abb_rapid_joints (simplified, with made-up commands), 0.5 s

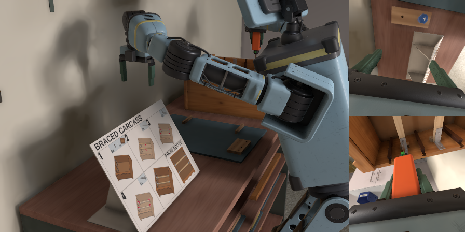R joints 146 85 -103 58 -122 100 -122, 326 -831 302, -2 -40 -92, 100 -6 1, 42. L joints 129 14 -92 57 -76 103 -57, 588 115 333, 1 1 -100, -98 20 -1, 110. Torso joints 464. Base. Camera -43 1412 750, 33 -87 -36, -94 -35 -2
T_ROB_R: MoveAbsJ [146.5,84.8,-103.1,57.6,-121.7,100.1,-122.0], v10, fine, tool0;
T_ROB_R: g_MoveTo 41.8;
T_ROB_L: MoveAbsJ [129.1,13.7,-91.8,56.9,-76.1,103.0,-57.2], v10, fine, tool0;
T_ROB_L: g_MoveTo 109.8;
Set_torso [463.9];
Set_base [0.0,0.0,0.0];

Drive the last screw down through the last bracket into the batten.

T_ROB_R: MoveAbsJ [146.1,84.9,-103.2,57.6,-121.4,99.6,-121.9], v10, fine, tool0;
T_ROB_R: g_MoveTo 31.9;
T_ROB_L: MoveAbsJ [129.1,13.5,-91.8,56.7,-76.1,103.1,-57.3], v10, fine, tool0;
Set_base [-0.3,-0.2,0.0];
